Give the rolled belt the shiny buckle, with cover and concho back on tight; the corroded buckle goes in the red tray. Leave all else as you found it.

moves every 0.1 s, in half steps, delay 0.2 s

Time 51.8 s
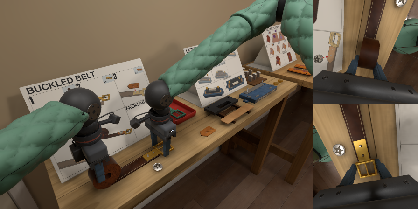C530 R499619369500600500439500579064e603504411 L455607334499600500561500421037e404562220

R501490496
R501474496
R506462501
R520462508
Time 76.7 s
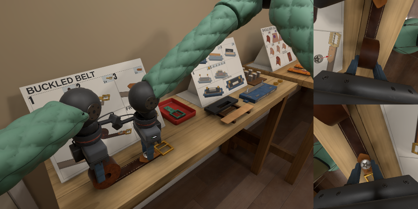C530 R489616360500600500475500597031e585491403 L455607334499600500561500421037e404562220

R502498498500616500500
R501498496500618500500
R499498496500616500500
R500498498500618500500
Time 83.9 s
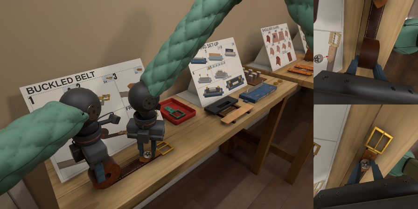C530 R488616360500600500598500478030e575472388 L455607334499600500562500421037e404562220

hold
R499498496500496500510e495520515
R499498496500490500500e504538532
R500500498500464500500e527582568
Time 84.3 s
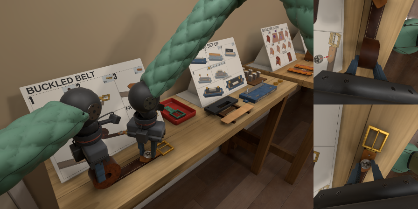C530 R489616360500600500595500469030e577474390 L455607334499600500561500421037e404562220

R502500498500436500500e542620592
R502498502500412500500e535608575
R502496500500396500500
R499496496500386502500
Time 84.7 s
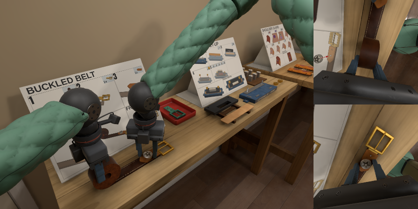C530 R488616360500600500600500493040e583487401 L455607334499600500561500421037e404562220

R499496494500388500500
R501496496500390500500e500538520
R502498498500392500500
R502498500500394500500e493516507
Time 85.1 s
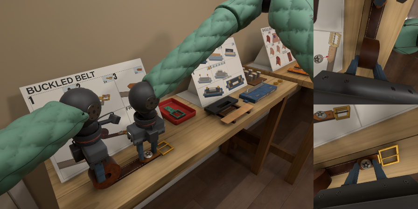C530 R488616360500600500576500564040e588497407 L455607334499600500562500421037e404562220

R500498498500388500500
R499496496500386500500
R502498498500386500500
R502498500502386502500e498530513
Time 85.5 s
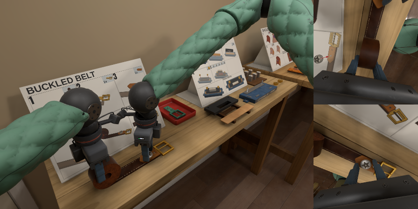C530 R488616360500600500499500600040e589502410 L455607334499600500561500421037e404562220

R502496498502386502500
R500496498500386500500
R500496498500384500500e494526511
R500498498500384500500
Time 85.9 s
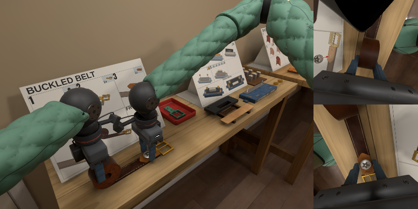C530 R489616360500600500434500575040e591506411 L455607334499600500561500421037e404562220

R502498498500386500500e496528511
R501498496502386500500
R502496498502388500500
R500496498500384500500e496524509
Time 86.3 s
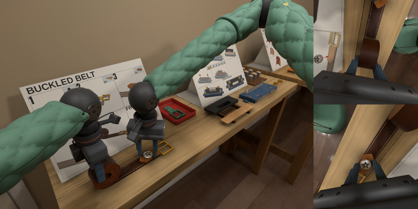C530 R488616360500600500400500501040e591510413 L455607334499600500561500421037e404561220

R500498498500384500500
R502498498500404500500e492502502
R502496498500432502460e486478491
R502496498500464500500
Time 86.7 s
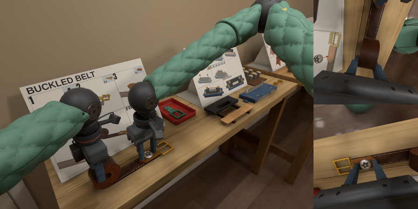C530 R488616360500600500437500422040e592513414 L455607334499600500561500421037e404562220

R500496498500490500500
R500498498500524500500
R500498498500558500500
R502498498500586500500
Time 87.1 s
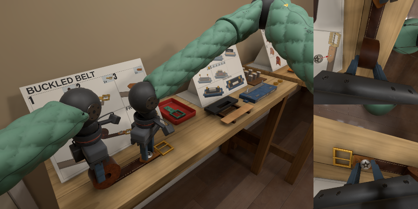C530 R489616360500600500456500410031e592510413 L455607334499600500561500421037e404562220

R502498498500604500500e487490494
R502498498500612500500
R502498498500614500500
R500498498500612500500e480484492
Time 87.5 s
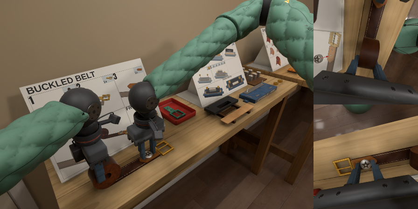C530 R488616360500600500416500446031e591507412 L455607334499600500562500421037e404562220

R499498496500614500500
R500498498500612500500
R502498498500614500500e482482489
R502498498500616500500
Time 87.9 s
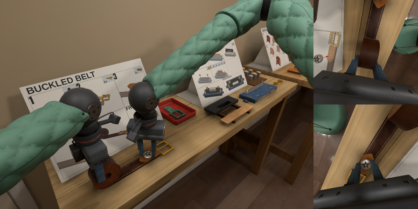C530 R488616360500600500406500533031e589501409 L455607334499600500562500421037e404562220

R502498498500614500500
R499498496500616500500
R499498496500614500500e475478487
R499498496500614500500
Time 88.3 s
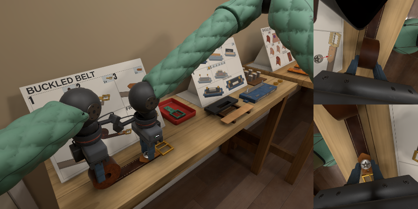C530 R489616360500600500459500591031e587495406 L455607334499600500562500421037e404562220

R502498498500614500500
R502498498500614500500
R502498498500614500500
R500498498500596500500e483496495
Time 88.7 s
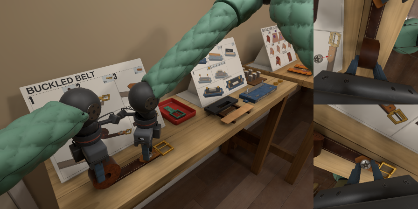C530 R488616360500600500529500596031e585490403 L455607334499600500561500421037e404561220

R500498498500574500500e500534520
R502498498500560500500e508554533
R502498498500556500500
R500498498500554500500e489508504
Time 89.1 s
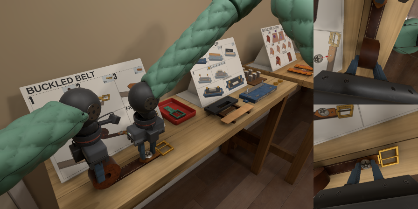C530 R488616360500600500586500551031e585490403 L455607334499600500561500421037e404562220

R499498496500554500500e489508504
R499498496500538502500e494518511
R500498498500518502500
hold
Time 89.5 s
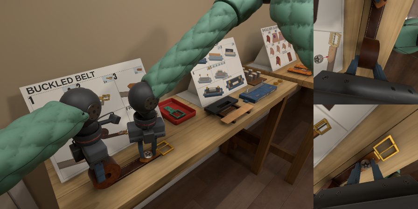C530 R489616360501600500599499517031e585491404 L455607334499600500561500421037e404562220

R500498498500502500500
hold
hold
R500498498500502500514 L502498498500500500528
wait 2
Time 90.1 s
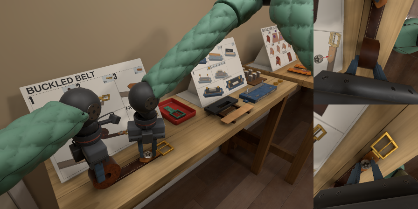C530 R489616360500600500599500513030e586492404 L455607334499600500561500421037e404562220

hold
hold
hold
R502490498 L500490498
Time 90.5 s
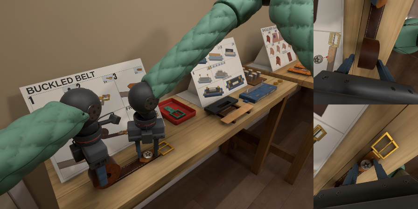C530 R488616360500600499599500512044e585492404 L455608334499600500561500421065e404562220

R502472498 L500472498
R506448497500498500500 L502448498
R515424495500490502500 L501422496
R531410494500478502500e563496500 L502408489
R556408493500462500500e587510506 L505410473
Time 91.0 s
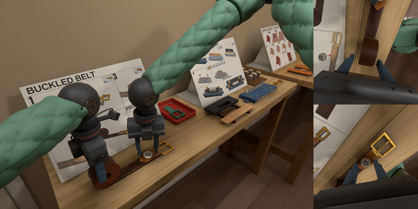C530 R489609360500600499599500514044e592489403 L455601334499600500561500421065e404557220

R574418494502452498500e598524510 L508422456
R580430493502448498500 L510440435
R570444493500454498500 L511456431
R554458494500464498500 L508470437
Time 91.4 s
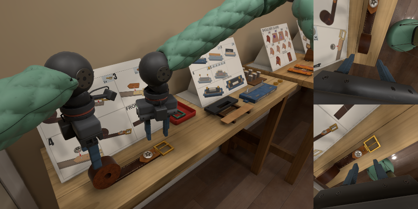C530 R501592360500600500592500540044e613493404 L456584328499600500561500421065e403549214

R534474495500476500500 L506480458
R516488497502488500500 L502490479
Le500498498
R500498498500500498500
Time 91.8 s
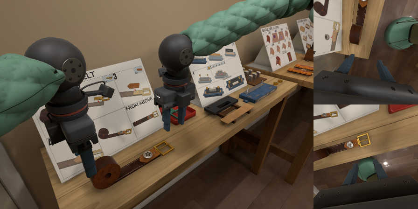C530 R511585359499600500580501560044e624498405 L458578318499600500561500421065e402548207

hold
hold
hold
R502496498
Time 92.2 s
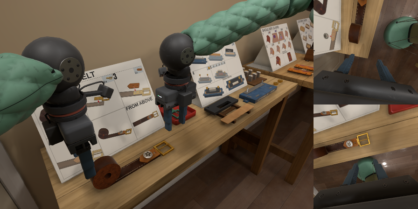C530 R511585359500600500580500560044e624497404 L457579317499600500561500421065e402547207

L502498498
hold
hold
hold
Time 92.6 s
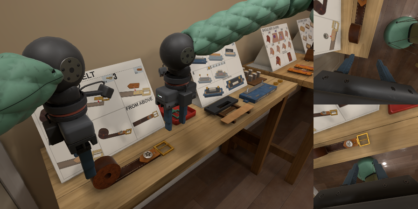C530 R511585359500600500580500560044e624497404 L458579317499600500561500421065e402547207

hold
hold
hold
hold
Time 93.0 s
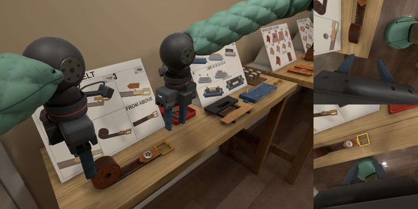C530 R511585359500600499580500560044e624497404 L458579317499600500561500421065e402547207

done
